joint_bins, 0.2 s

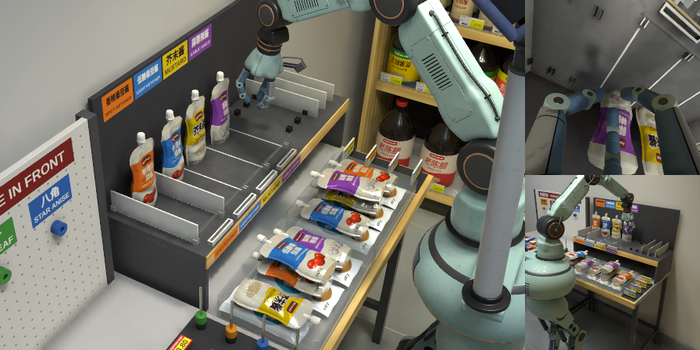R joints 15 34 81 5 50 -107, 597 -143 288, 18 0 -98, 1 100 0, 26, tips 0 -21 146, 18 11 146, -18 11 146. Torso joints 305. Base. Camera -100 1261 1214, 34 -72 -60, -89 -46 4

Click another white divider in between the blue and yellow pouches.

147 137 112 133 137 107 46 128 128 128 128 128 128 128 128 128 128 128 128 128
